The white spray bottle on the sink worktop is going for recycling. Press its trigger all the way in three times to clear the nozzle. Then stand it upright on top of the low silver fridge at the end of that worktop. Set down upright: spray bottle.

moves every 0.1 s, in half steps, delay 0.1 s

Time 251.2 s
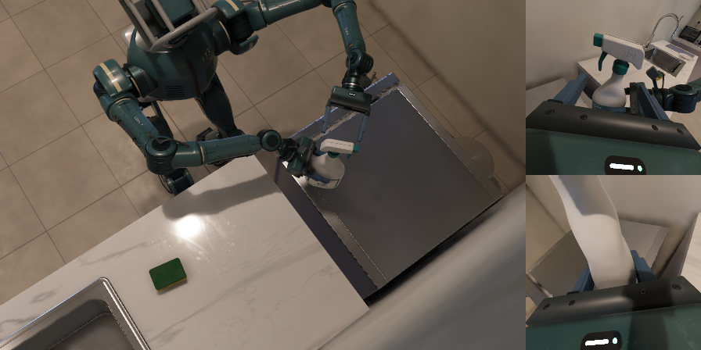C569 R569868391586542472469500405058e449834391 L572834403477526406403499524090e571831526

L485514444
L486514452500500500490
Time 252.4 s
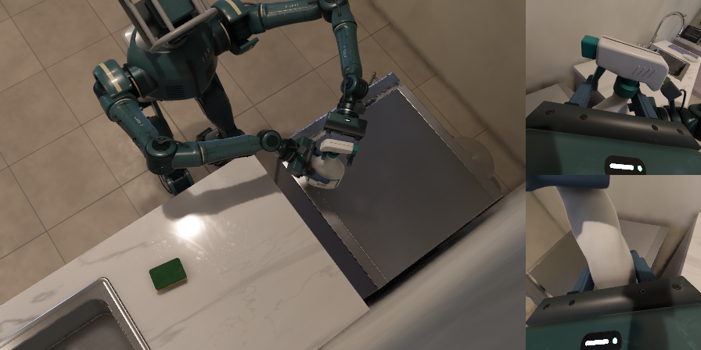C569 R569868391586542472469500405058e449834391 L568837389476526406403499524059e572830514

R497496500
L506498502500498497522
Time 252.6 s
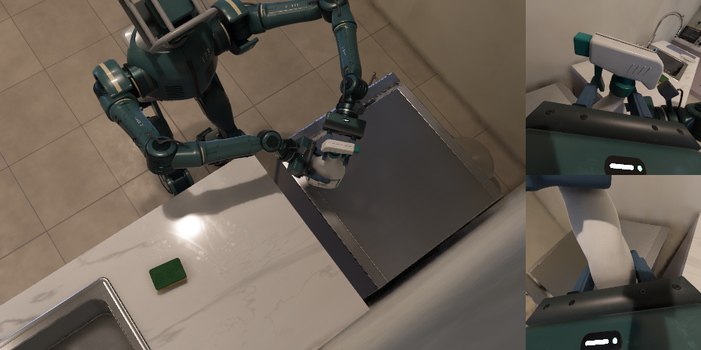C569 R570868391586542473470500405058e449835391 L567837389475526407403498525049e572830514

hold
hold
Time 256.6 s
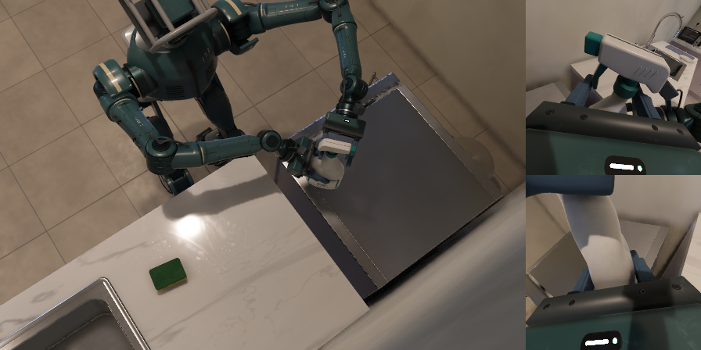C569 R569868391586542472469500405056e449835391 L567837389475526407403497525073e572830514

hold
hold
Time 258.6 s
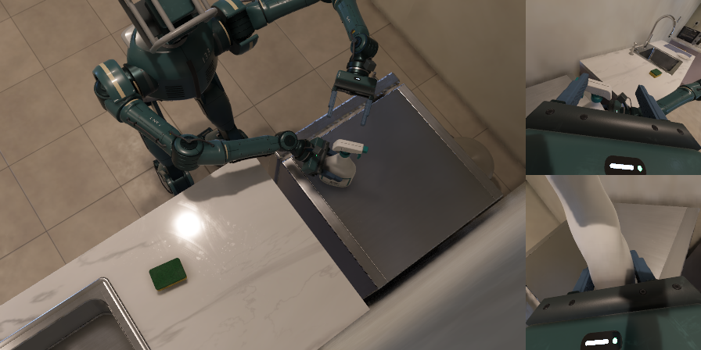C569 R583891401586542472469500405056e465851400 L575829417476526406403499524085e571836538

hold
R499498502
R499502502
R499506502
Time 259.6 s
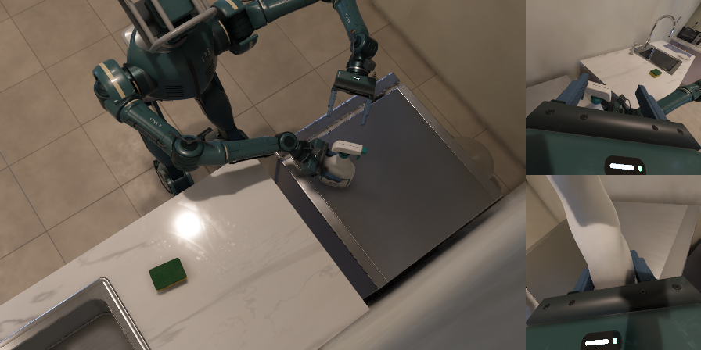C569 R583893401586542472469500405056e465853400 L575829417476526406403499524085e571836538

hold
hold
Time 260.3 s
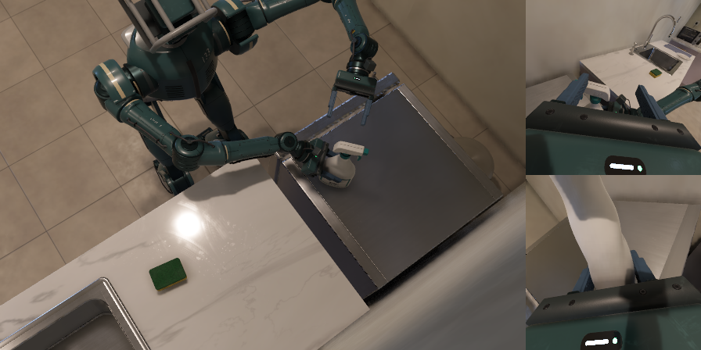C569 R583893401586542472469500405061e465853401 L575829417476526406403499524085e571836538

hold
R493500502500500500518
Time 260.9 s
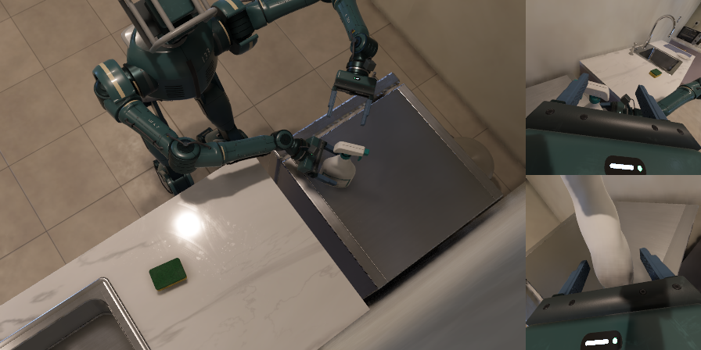C569 R577890403586542472469500405090e459850395 L575829417476526406403499524085e571836538

R425462523499500502500
R422462523
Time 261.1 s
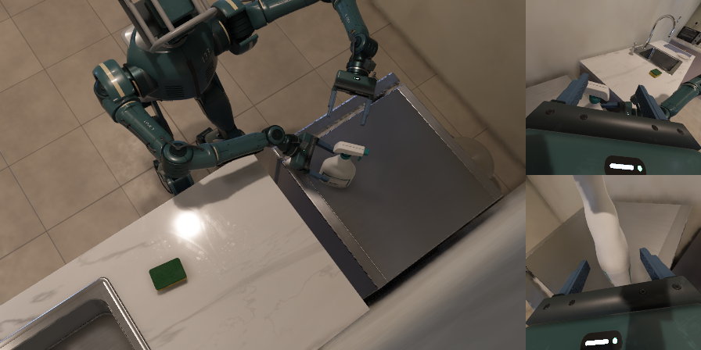C569 R572888405586542472469500405090e457848393 L575829417476526406403499524085e571836538

R425464523
R431468521
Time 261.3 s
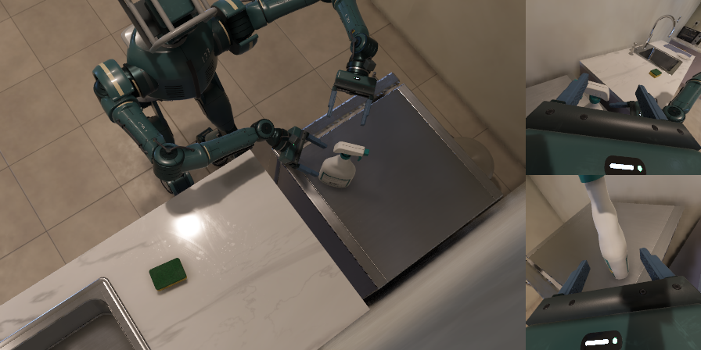C569 R563883407586542472469500405090e451844389 L575829417476526406403499524085e571836538

R444476518
R460482513
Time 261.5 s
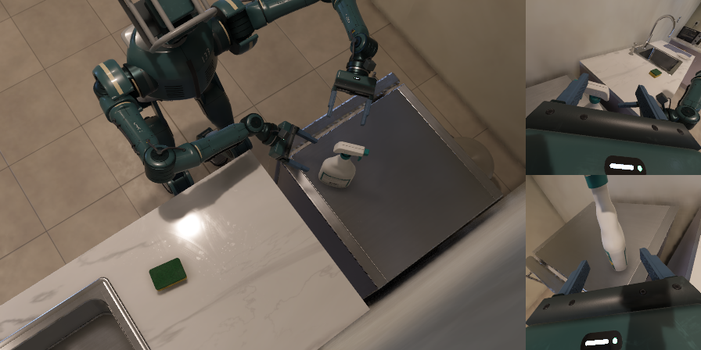C569 R556880410586542472469500405090e447841387 L575829417476526406403499524085e571836538

R482490507
R496498502
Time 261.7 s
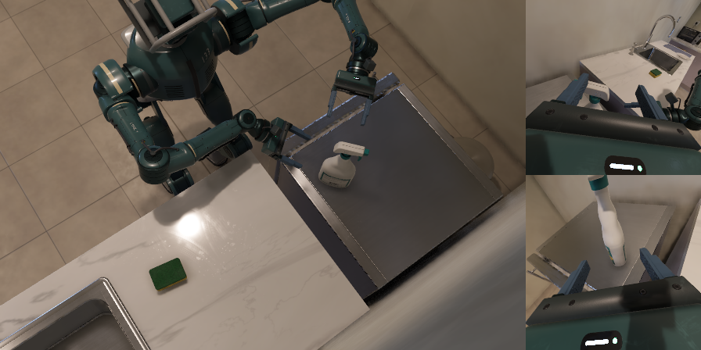C569 R551877411586542472469500405090e443839385 L575829417476526406403499524085e571836538

hold
hold
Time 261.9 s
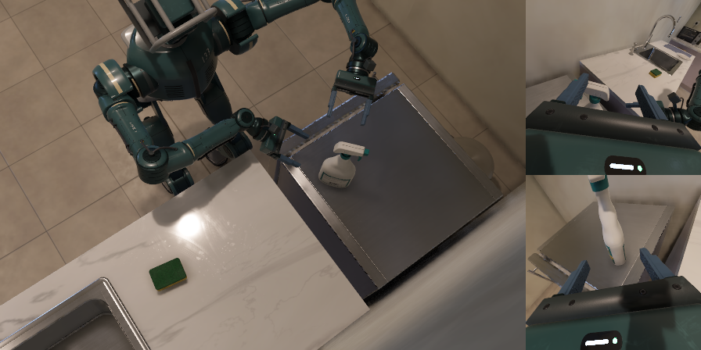C569 R551877412586542472469500405090e443839385 L575829417476526406403499524085e571836538

hold
hold
R500502500
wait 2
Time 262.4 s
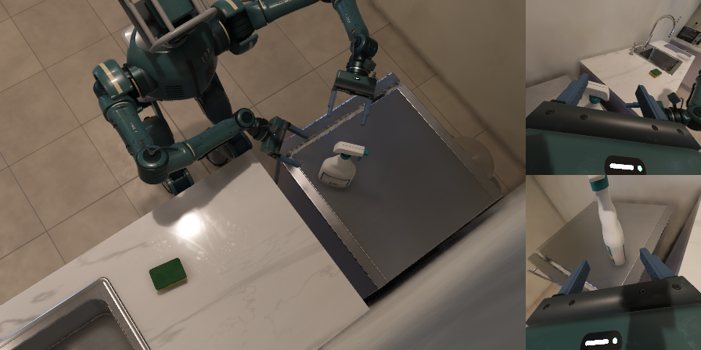C569 R551878412586542472469500405090e443839385 L575829417476526406403499524085e571836538

hold
hold
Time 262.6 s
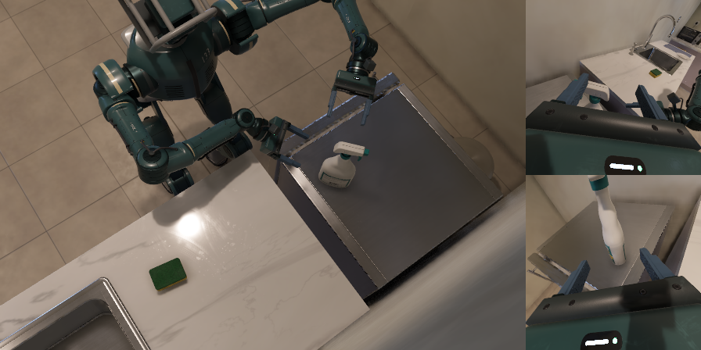C569 R551878412586542472469500405090e443839385 L575829417476526406403499524085e571836538

hold
hold
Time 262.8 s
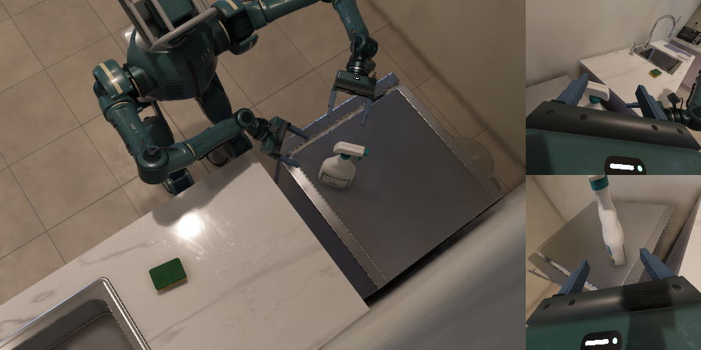C569 R551878412586542472469500405090e443839385 L575829417476526406403499524085e571836538

hold
hold
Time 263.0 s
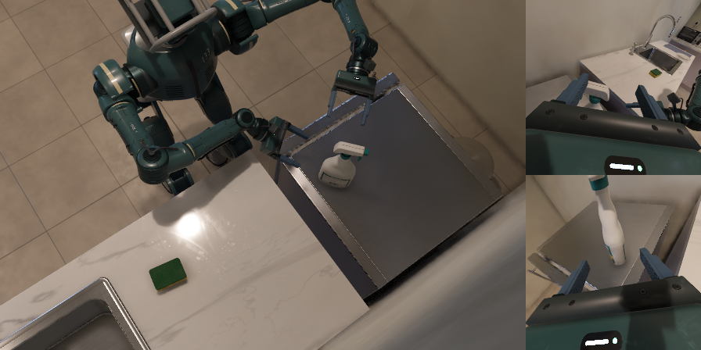C569 R551878412586542472469500405090e443839385 L575829417476526406403499524085e571836538

hold
hold
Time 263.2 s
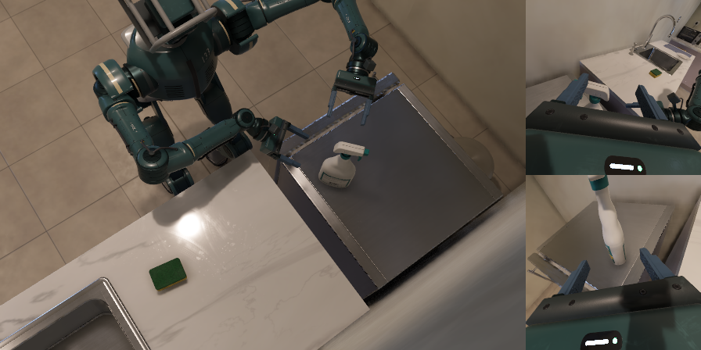C569 R551878412586542472469500405090e443839385 L575829417476526406403499524085e571836538

done
